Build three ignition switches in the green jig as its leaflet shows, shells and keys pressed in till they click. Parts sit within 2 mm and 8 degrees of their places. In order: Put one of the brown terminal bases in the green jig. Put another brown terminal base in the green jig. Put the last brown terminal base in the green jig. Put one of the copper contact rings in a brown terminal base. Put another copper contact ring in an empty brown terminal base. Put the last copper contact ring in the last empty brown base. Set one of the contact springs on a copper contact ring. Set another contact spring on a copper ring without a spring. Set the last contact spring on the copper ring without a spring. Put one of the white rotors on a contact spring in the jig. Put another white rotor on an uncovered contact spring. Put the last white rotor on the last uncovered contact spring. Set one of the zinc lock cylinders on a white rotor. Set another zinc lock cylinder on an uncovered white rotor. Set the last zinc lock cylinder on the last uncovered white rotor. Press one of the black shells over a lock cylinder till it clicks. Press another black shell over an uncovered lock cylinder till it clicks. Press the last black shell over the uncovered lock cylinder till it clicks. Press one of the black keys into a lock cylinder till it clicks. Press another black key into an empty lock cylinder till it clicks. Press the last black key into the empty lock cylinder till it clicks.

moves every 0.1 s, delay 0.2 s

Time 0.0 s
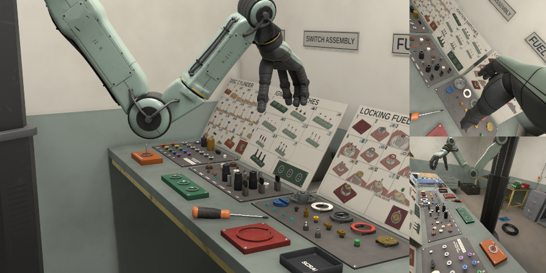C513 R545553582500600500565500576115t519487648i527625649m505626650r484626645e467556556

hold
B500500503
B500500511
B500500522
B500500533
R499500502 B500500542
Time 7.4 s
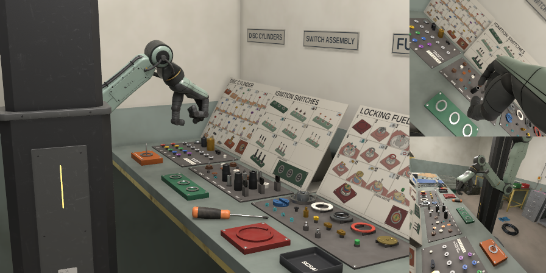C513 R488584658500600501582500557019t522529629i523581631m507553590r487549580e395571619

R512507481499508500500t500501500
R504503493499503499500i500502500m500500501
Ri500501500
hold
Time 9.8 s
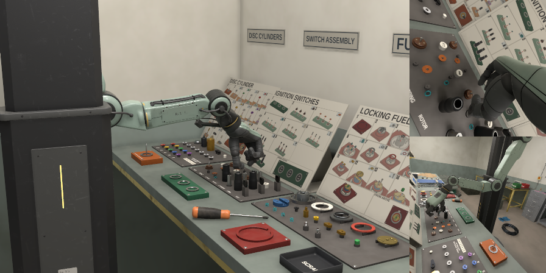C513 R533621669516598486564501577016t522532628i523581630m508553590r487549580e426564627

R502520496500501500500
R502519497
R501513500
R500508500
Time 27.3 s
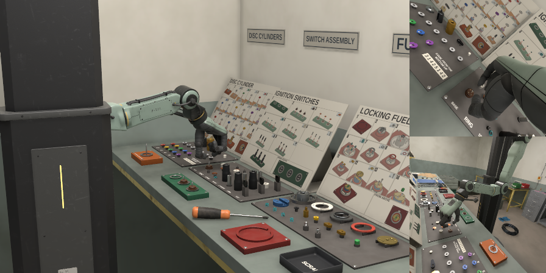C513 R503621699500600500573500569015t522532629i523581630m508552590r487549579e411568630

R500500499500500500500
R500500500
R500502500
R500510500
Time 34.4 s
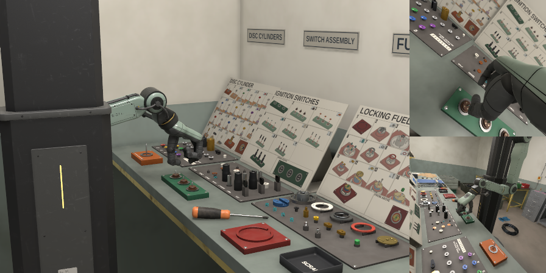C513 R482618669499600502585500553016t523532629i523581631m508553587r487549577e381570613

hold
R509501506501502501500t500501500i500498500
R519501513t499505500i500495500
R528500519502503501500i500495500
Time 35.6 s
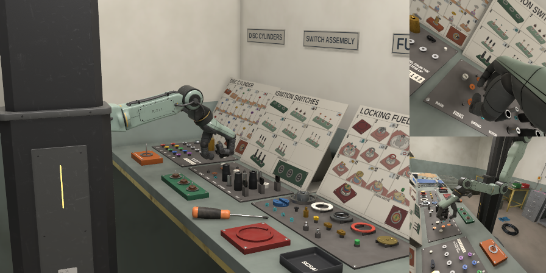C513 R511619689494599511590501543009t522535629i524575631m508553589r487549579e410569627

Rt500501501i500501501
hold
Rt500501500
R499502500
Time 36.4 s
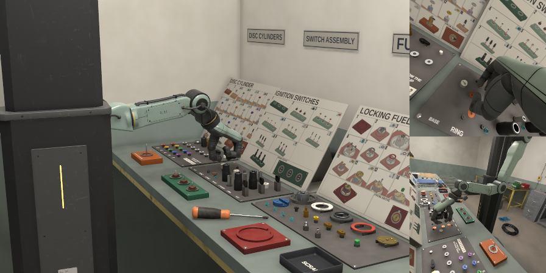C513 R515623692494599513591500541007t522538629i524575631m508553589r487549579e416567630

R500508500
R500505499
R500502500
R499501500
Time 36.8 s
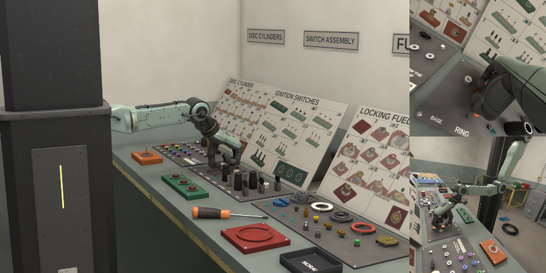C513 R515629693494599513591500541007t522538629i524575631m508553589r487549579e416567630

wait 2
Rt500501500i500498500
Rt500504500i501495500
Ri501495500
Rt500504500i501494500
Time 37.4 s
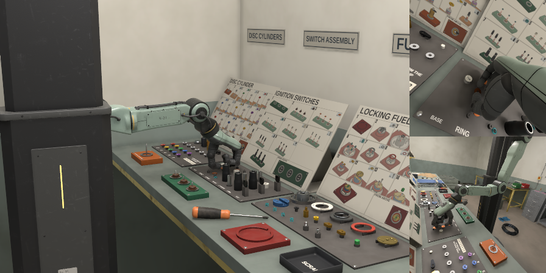C513 R515629693494599513591500541007t522538629i524575631m508553589r487549579e416567630

Rt500499499i500498499
Rt500502498i500496497m500500499r500500499
Rt501505497i501495496m500500496r500500496
hold
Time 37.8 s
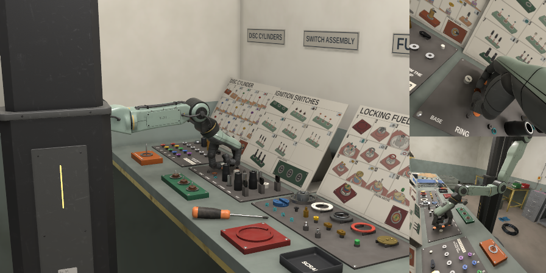C513 R515629693494599513591500541004t522539629i524571632m508553589r487549579e416567630

Rt501507497i501494497m500500496r500500496
Rm500500496r500500497
R500499500m500500496r500500497
R500496500m500500496r500501497
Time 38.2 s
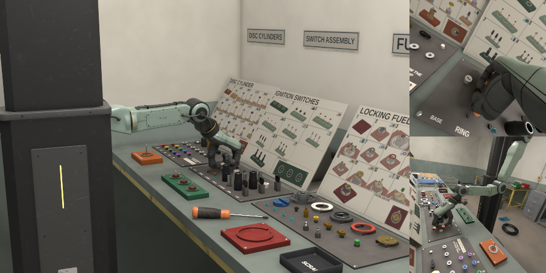C513 R515629693494599513591500541004t522539629i525571631m508553585r487549575e416567630

R499492499
R495486496m500500496r500501497
R489482493
R479483486m500500497r500501497
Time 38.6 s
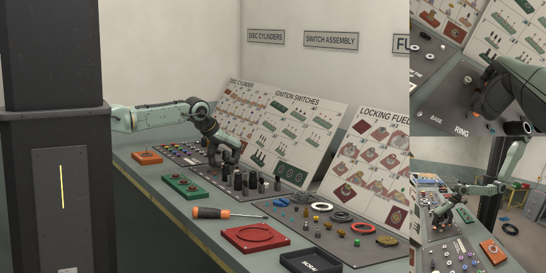C513 R515627693494599513591500541004t522539629i524571631m508553580r487549571e415567630

R469487479m500501498
R464492475
R463496474r500501499
R463499475
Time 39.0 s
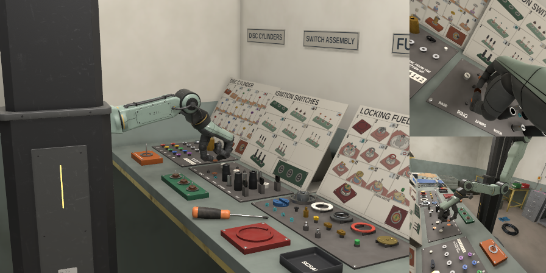C513 R506620687495599513591499541004t522539629i524571631m508553577r487551568e406570625

R463501475
R463502474
R464502475
R469504479
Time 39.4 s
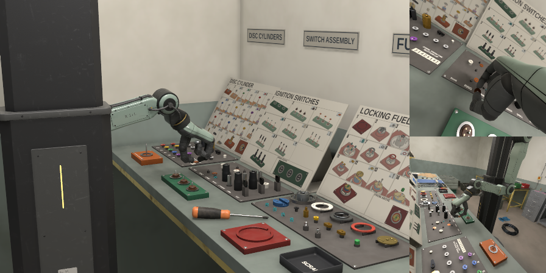C513 R490619675495599513591499541005t522539629i524571631m508554576r487551567e389571616

R476506484
R488504492
R497501498
R500501500
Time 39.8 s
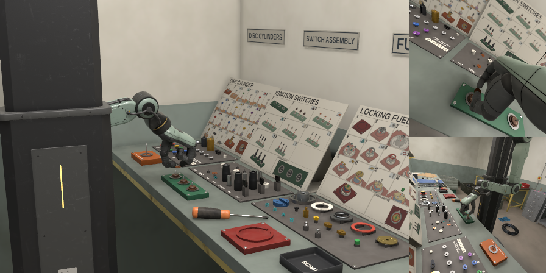C513 R476620666495599513591499541005t522539629i524571631m508554576r487551567e373569610

hold
hold
hold
R500502500
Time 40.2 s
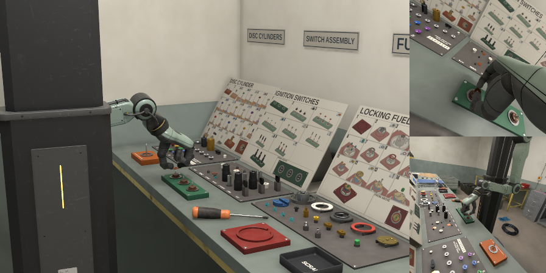C513 R475621665494599513591500541005t522539629i524571631m508554576r487551567e373569610

R500503500
R500504500
R500504500
R500504500
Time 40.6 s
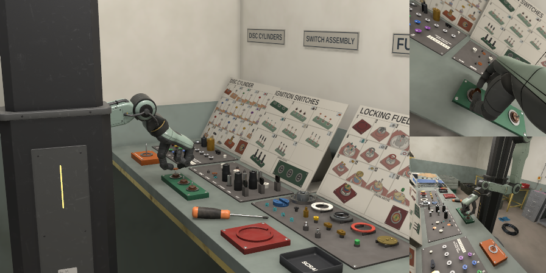C513 R475622665494599513591500541005t522539629i524571631m508554576r487551567e373569610

R500505500
R500507500
R500507500
R499504500
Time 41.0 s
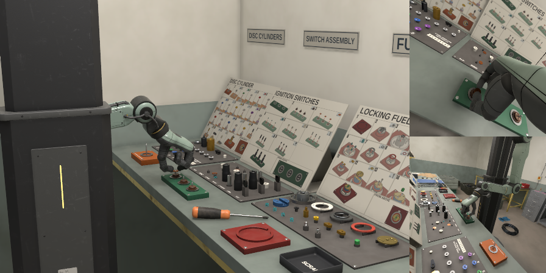C513 R475624665494599513591500541005t522539629i524571631m508554576r487551567e373569610

hold
hold
hold
hold
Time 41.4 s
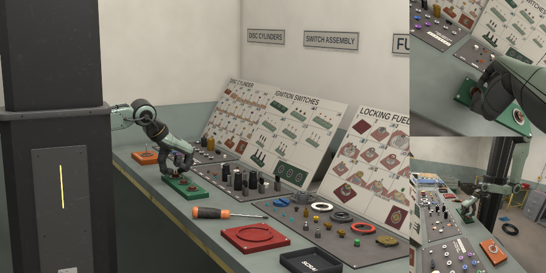C513 R475626665494599513591500541005t522539629i524571631m508554576r487551567e372569610

Rt500505498i501496499
Rt500502499i500499499
Rt500499500i500501500
hold
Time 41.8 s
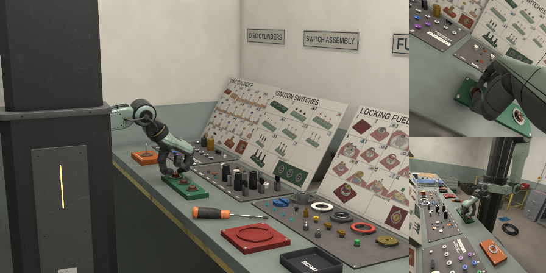C513 R475626665494599513591500541004t522539629i524571631m508554576r487551567e372569610

Rt500498500i500501500
Rt500498500i500502500
Rt500498500i499503500m500499504r500499503
Rt500499500m500500507r500499506
R501499500t500501500m500500507r500499506
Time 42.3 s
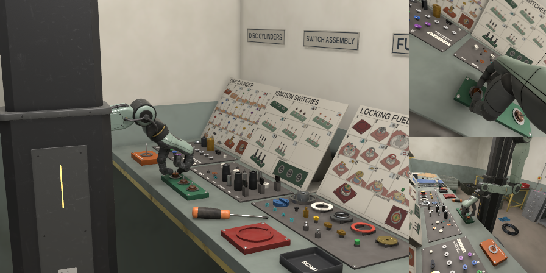C513 R475626665494599513591500541006t522538629i524572631m508554576r487551567e372569610

R502493500t500501500i500501500m500500507r500499507
R505485502m500499506r500499506
R518481510r500498505
R533481519r500499503
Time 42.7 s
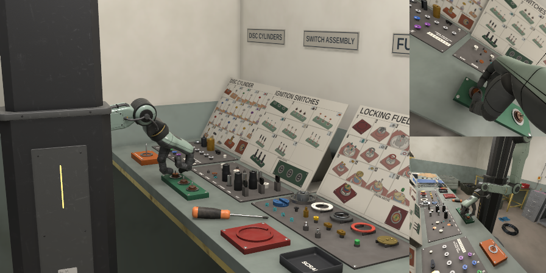C513 R475624665494599513591500541008t522537629i524575631m508553584r487550574e373569610

R543487524m500500502
R546495526
R545501525
R542505523
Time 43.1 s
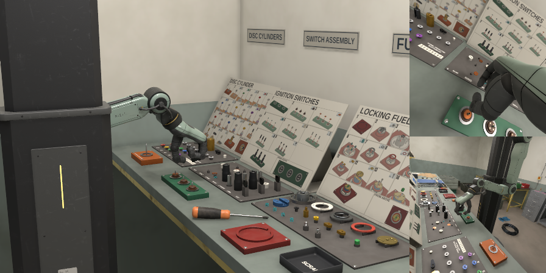C513 R488617673494599513591500541007t522537629i524575631m508552588r487548579e387571616

R531511518
R519516511
R508511505
R501503501
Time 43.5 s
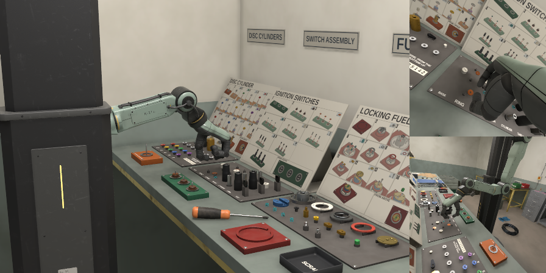C513 R506620683493599512591501541007t522538629i524576631m508552589r487548580e405570624

R499500499
hold
R500502500
R499511502
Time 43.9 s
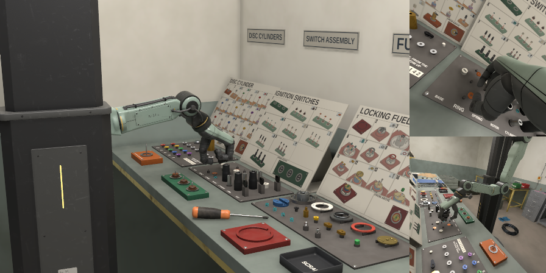C513 R508622684494599513591500541007t522538629i524576631m508552589r487548580e407569625

R497519504
R498518503
R499513501
R500509500
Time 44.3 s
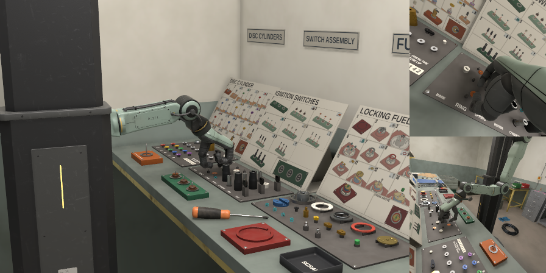C513 R507627685494599513591500541007t522538629i524576631m508552589r487548580e407570625

R500506500
R500502500
hold
hold
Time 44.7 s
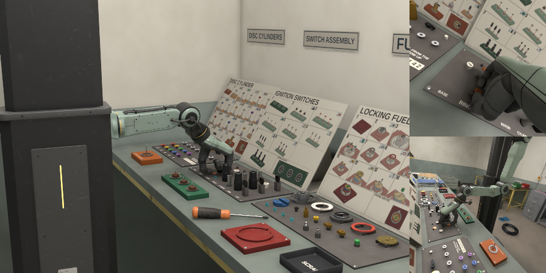C513 R507631685494599513591500541007t522538629i524575631m508552589r487548580e407569625

Ri500498500
Rt500504500i501495500
R500501500
Ri501495500
Rt500499500i500499500
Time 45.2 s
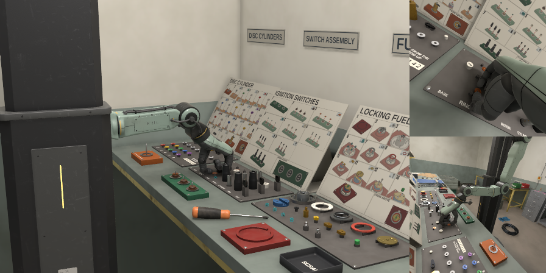C513 R507631685494599513591500541006t522538628i524574631m508552589r487548580e407569625

Rt500501499i500498499m500500499r500500499
Rt500503498i500496497m500500496r500500496
Rt501504498
Rt501506498i501494498m500500496r500500496
Rm500500496r500500497
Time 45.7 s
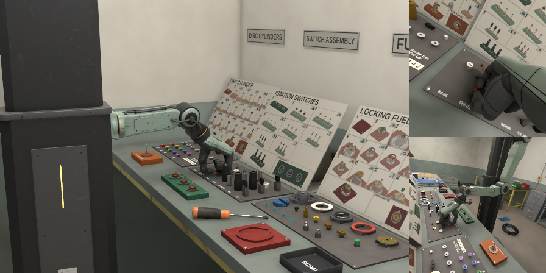C513 R507631685494599513591500541003t522540628i524571630m508552588r487549578e407569625

Rm500500496r500500497
Rm500500496r500500497
R500500500m500500496r500501497
R500497500
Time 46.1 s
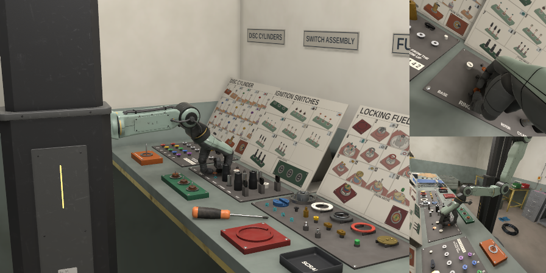C513 R507631685494599513591500541003t522540628i524571631m508553583r487549574e407569625

R500492500i501494497m500500497r500501497
R500484499
R498478495t500504498i500496498m500501498r500501498
R494478482t500502499i500498499m500501500
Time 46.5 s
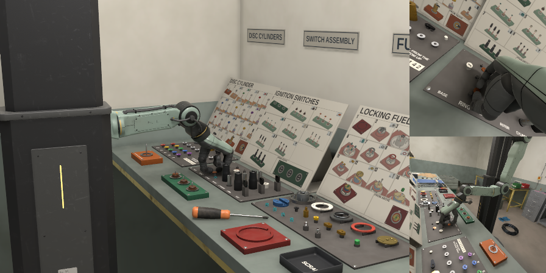C513 R507631685494599513591500541003t522540629i524571631m508553579r487549571e407570625

R489481469t500503499m500501501r500501501
R486488462i501497498m500500502
R485494459t500504498i501496498m500500501
R485498458m500500499r500500499
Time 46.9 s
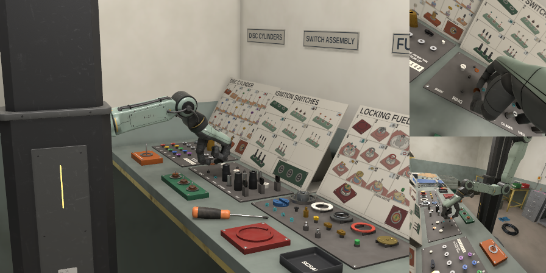C513 R505622680495599513591500541003t522540629i524571631m508553577r487551568e402570622

R486500458t501505498i501495498
R486501458t501506497i501495497m500500498r500501498
R485501458
R485502458t500507497i501494497
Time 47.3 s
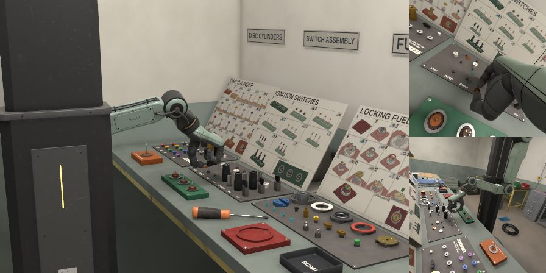C513 R498619659495599513591499541003t522540629i524571631m508554577r487551569e392571618

R486502459
R488504465
R490506473
R495504485
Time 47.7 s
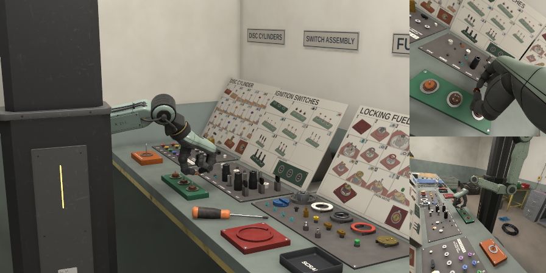C513 R492619641495599513591499541003t522540629i525571631m508554576r487552567e384571618

R498502495t501506498
Rt500505498i500495498m500501499
Rt500503499i500497499m500500501r500499501
Rm500500502r500499502
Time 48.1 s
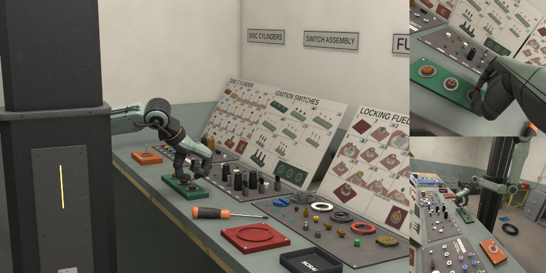C513 R489621633495599513591500541003t522540629i525571631m508554576r487552567e382571618

R501502499m500499503r500499503
R501504498m500499503
R500504499
R500504500
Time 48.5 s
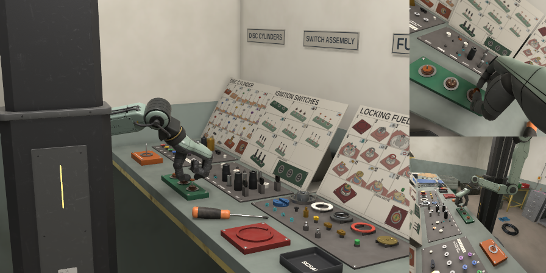C513 R490621633494599513591500541003t522540629i524571631m508554578r487551569e382571618

R500504500
R500505500m500500501r500499501
R500506500
R500507500
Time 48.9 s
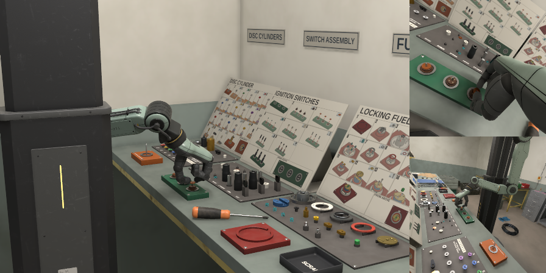C513 R490623633494599513591500541003t522540629i524571631m508553580r487551571e382571618

R500505500
hold
Ri501496498
Ri501497498
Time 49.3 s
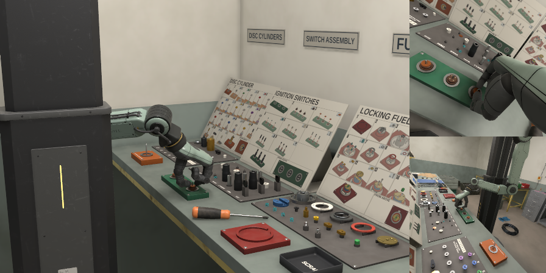C513 R490626633494599513591500541003t522540629i524571631m508553581r487550571e382571618

Rt500502499i500497499
Rt500501500i500499500
Rt500499500i500501500
Ri500501500
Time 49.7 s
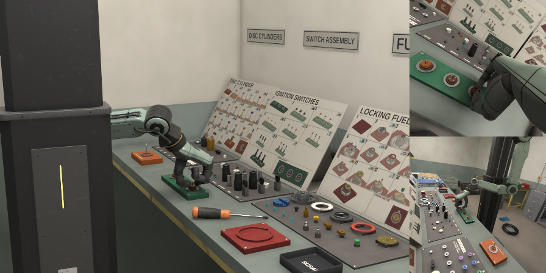C513 R490626633494599513591500541003t522540629i524571631m508553581r487550571e382571618

Rt500498500i500502500
hold
Rt500497500i499504500
Rt500499500
Ri499503500m500500502r500499502
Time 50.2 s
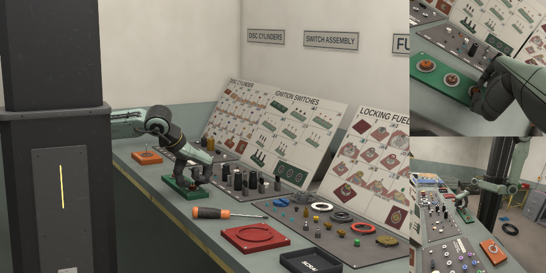C513 R490626633494599513591500541005t522538629i524572631m508553581r487550571e382571618

Ri500501500m500500505r500499505
R500498500m500500507r500499506
R501492501r500500505
R503485504500502500500m500500504r500500503
